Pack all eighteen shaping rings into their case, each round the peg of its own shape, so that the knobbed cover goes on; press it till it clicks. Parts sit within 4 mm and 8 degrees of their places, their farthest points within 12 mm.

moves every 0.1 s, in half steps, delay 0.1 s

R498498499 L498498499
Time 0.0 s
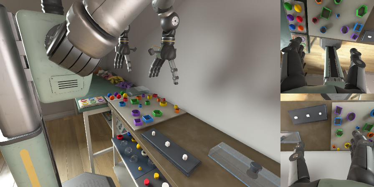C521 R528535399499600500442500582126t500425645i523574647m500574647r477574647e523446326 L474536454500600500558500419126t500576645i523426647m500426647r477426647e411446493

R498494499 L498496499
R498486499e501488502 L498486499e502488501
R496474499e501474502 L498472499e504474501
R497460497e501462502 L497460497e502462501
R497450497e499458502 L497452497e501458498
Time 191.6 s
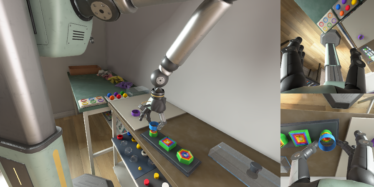C521 R519590381499600501438498578042t500469645i523578645m500529646r477577645e550461339 L405497471500600500597500476126t500576645i523426647m500426647r477426647e331408461

hold
hold
hold
hold
hold
R497500499
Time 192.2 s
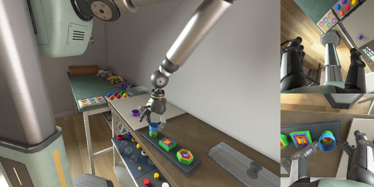C521 R519591380498600501438498578042t500469645i523578645m500529646r477577645e550461339 L405497472500600500597500476126t500576645i523426647m500426647r477426647e331408461

hold
hold
hold
R497508499501498497500
R496516501
R497518499
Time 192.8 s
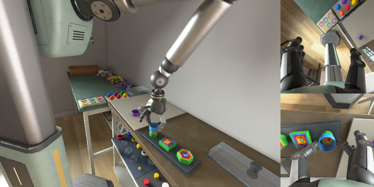C521 R519592380499600501437498578042t500469645i523578645m500529646r477577645e551461340 L405497472500600500597500476126t500576645i523426647m500426647r477426647e331408461

R500516500
R499518498
R498520497
R498522497
R497520499
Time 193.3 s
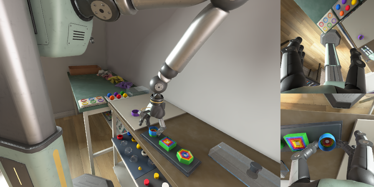C521 R519597380500600501437499578042t500469645i523578645m500529646r477577645e552465344 L405497472500600500597500476126t500576645i523426647m500426647r477426647e331408461

R499512498
hold
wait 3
Rt500505499m500493499
R497498499t500499500m500499500
Rm500501500
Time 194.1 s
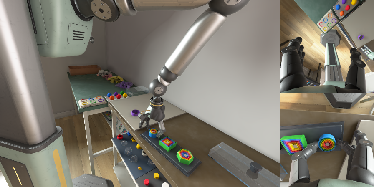C521 R519600380500600501437499578042t500469645i523578645m500529646r477577645e553467346 L405497472500600500597500476126t500576645i523426647m500426647r477426647e331408461

Rt500499500
R499500498m500501500
R499496498t500499500m500501500
R497480499t500495500i500502499m500505500r500502499
R499464503t500491500i500513493m500509500r500512493
R508460523500502500500t500490500i500517490m500510500r500514492
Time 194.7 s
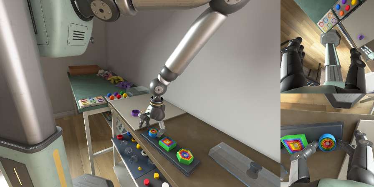C521 R519598380499600501437499578048t500466645i523578645m500532646r477578645e553466345 L405497472500600500597500476126t500576645i523426647m500426647r477426647e331408461

R517462548t500493500i500517489m500507500r500514492
R524472577500502500500i500511492r500514490
R519480600i500509493r500511492
R505486611500502500500
R487492609i500504497r500504497
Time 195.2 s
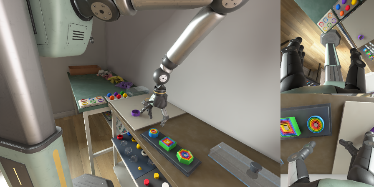C521 R524590396499600502438498578066t500457645i523599633m500541646r477598633e553466348 L405497472500600500597500476126t500576645i523426647m500426647r477426647e331408461

R462496599500502500500r500502498
R441498589500502500500r500502499e504544609
R421502573500502500500i500501499e498542611
R411504561i500502498
R412506541500502500500
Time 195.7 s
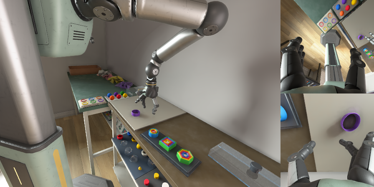C521 R513590422499600501440498580066t500457645i523601631m500541646r477603629e556478374 L405497472500600500597500476126t500576645i523426647m500426647r477426647e331408461

R425508527
R448512512500502500500
R470516505
R487510502
hold
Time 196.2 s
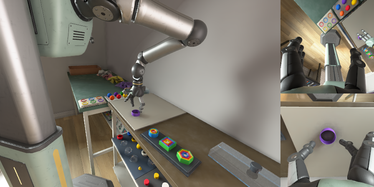C521 R497592429499600501441499581066t500457645i523601631m500541646r477603629e552487392 L405497472500600500597500476126t500576645i523426647m500426647r477426647e331408461

R499500498
hold
hold
hold
R496514498
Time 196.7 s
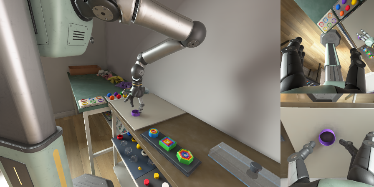C521 R496594429499600501441498580066t500457645i523601631m500541646r477603629e551488392 L405497472500600500597500476126t500576645i523426647m500426647r477426647e331408461

R496532498
R498534497
R498528497
R499516498
hold
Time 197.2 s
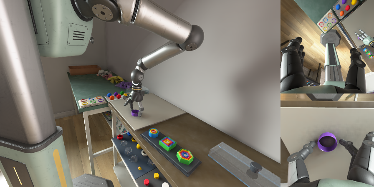C521 R496601429499600501441499580066t500457645i523601631m500541646r477603629e550491393 L405497472500600500597500476126t500576645i523426647m500426647r477426647e331408461

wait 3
Rt500503500i500502498m500496500
Rt500505500m500495500
Rm500495500
Rt500505500i500502498m500495500
Rt500505500m500495500
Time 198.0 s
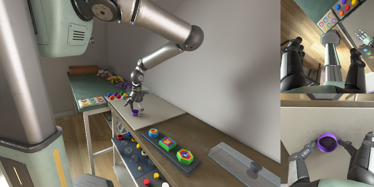C521 R496601429499600501441498580059t500460645i523601631m500537646r477603629e550491393 L405497472500600500597500476126t500576645i523426647m500426647r477426647e331408461

Rt500505500m500495500
Rt500501500m500498500
Rt500504499i500501499m500493499r500498502
Rt500507499i500498502m500488498r500495505
Rt500509498i500495504m500487497r500494505
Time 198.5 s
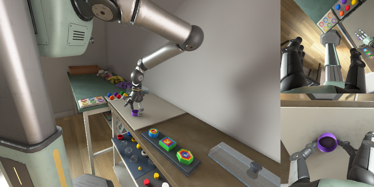C521 R496601429499600501441498580051t500464645i523600632m500533646r477603629e550491393 L405497472500600500597500476126t500576645i523426647m500426647r477426647e331408461

R497488499t500510498i500493505m500487497r500493505
R497470499i500493505r500494505
R511458495i500493505r500493505
R535456487i500493504r500493504
R562464474i500494504r500494504
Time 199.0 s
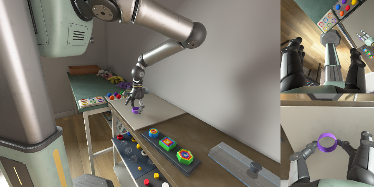C521 R497596429499600501441498580049t500465644i523591638m500532646r477594637e551489391 L405497472500600500597500476126t500576645i523426647m500426647r477426647e331408461

R584474460r500493504
R588482445500498500500i500495502r500493504
R584488431i500498501
R567494416i500498501r500496502
R545496401500498500500i500497501r500496502
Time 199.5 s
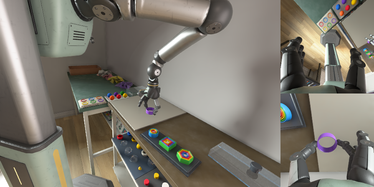C521 R520589414499600501440498580049t500465644i523583643m500532646r477582643e556476367 L405497472500600500597500476126t500576645i523426647m500426647r477426647e331408461

R522498395
R500498390
R483498397501498497500i500497501r500498501e480462429
R477498413e480470444
R477502439500498500500e486482464
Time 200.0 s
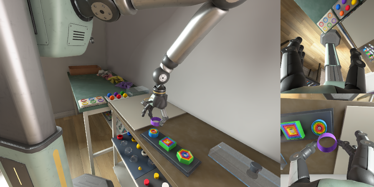C521 R523589389499600502439498579049t500465644i523579644m500532646r477579645e552463343 L405497472500600500597500476126t500576645i523426647m500426647r477426647e331408461

R485506462e494490487
R492508484
R495506492
R497500495
hold
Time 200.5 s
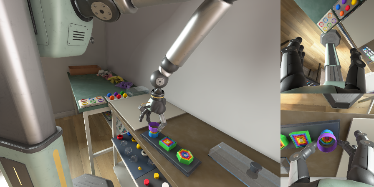C521 R519591380499600502438498579049t500465644i523578645m500532646r477578645e550461339 L405497472500600500597500476126t500576645i523426647m500426647r477426647e331408461

R496498498
R496500498
hold
hold
hold
hold
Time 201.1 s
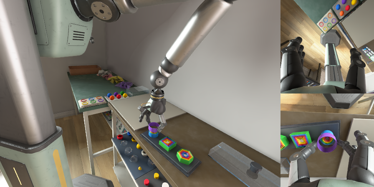C521 R519591380499600502438498579049t500465644i523578645m500532646r477578645e550461339 L405497472500600500597500476126t500576645i523426647m500426647r477426647e331408461

R497508499
R497518499
R498520501502498499500
R500516500
R499518498
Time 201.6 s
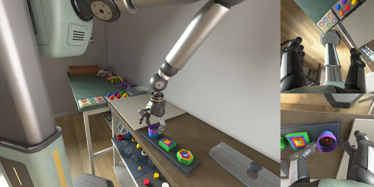C521 R519595380499600502438498578049t500465644i523578645m500532646r477578645e551463341 L405497472500600500597500476126t500576645i523426647m500426647r477426647e331408461

R496520498
R497520499
R497520499
R499512498
hold
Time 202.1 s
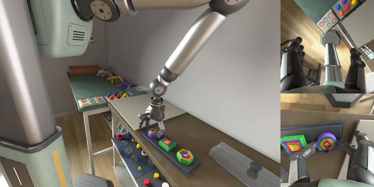C521 R519600380499600502438498578049t500465644i523578645m500532646r477578645e553466345 L405497472500600500597500476126t500576645i523426647m500426647r477426647e331408461

R497502499
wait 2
R497500499t500507499m500490498
Rt500502500m500496500
Rt500499500m500501500
hold
Rt500499500m500501500
R498496497t500499500
R498480497t500497500m500502500
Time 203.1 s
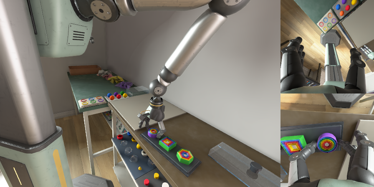C521 R519600380499600502438498578052t500464644i523578645m500534646r477578645e553467346 L405497472500600500597500476126t500576645i523426647m500426647r477426647e331408461

R501462497t500493500i500508496m500507500r500508496
R511444491501502502500i500514493r500514492
R526436481501504502500t500496500i500514492m500505500r500514492e469450434
R552440466500504500500i500513491r500513491e459444426
R574452452500504500500i500512491r500511492e454442430
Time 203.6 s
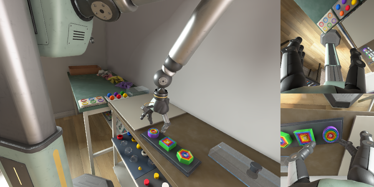C521 R522589378499600503439497579064t500458644i523589639m500540646r477590639e548458335 L405497472500600500597500476126t500576645i523426647m500426647r477426647e331408461

R590468444500504500500r500509493e459454448
R593480444500504500500i500506495r500506495e469464463
R594490443500504500500e479478478
R593496442500504500500e488488489
R595498441500504500500i500501499r500501499e494494494
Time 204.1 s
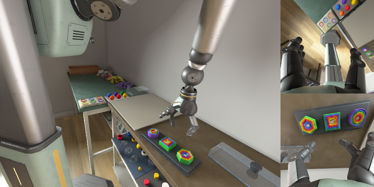C521 R548582363498600503442496581065t500458644i523601630m500540646r477602630e539446322 L405497472500600500597500476126t500576645i523426647m500426647r477426647e331408461

R593498442500504500500
R591498441499504498500
R592498443499504498500r500502498
R593500444500504500500e513516513
R593500442500504500500e517526515
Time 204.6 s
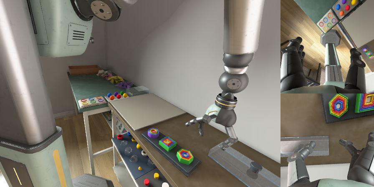C521 R574582347498600503445496583065t500458644i523602629m500540646r477601631e539446323 L405497472500600500597500476126t500576645i523426647m500426647r477426647e331408461

R593498442500504500500
R590498444499504498500
R580498450499504498500
R565500460500504500500
R544504472500504500500
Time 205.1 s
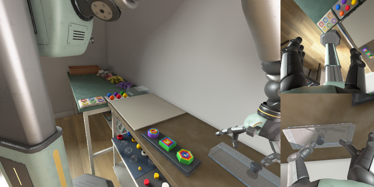C521 R598582333497600503448496585065t500458644i523602629m500540646r477601631e545453329 L405497472500600500597500476126t500576645i523426647m500426647r477426647e331408461

R522508483499504498500
R509506492
hold
hold
hold
hold
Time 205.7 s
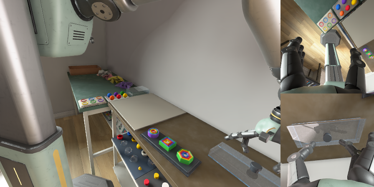C521 R603584330497600503450496586065t500458644i523602629m500540646r477601631e547458333 L405497472500600500597500476126t500576645i523426647m500426647r477426647e331408461

R497512499t500504501m500496501r500502498
R497528502501498497500t500507501m500493501
R497536502m500490500
R497536499t500504500i500499501m500495499r500501499
R497532499t500501500i500501500m500499500r500502498
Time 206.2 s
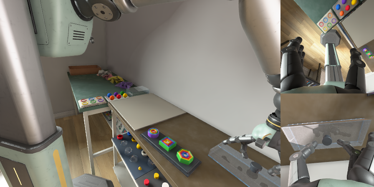C521 R603590330498600503449497586052t500464645i523602629m500533647r477600631e548461335 L405497472500600500597500476126t500576645i523426647m500426647r477426647e331408461

R497524499t500503500m500498500
R497512499t500502500m500497500
Rt500506499i500496503m500491499r500501499
Rt500509498i500494505m500487497r500497502
Rt500510498i500494505m500487497r500494505
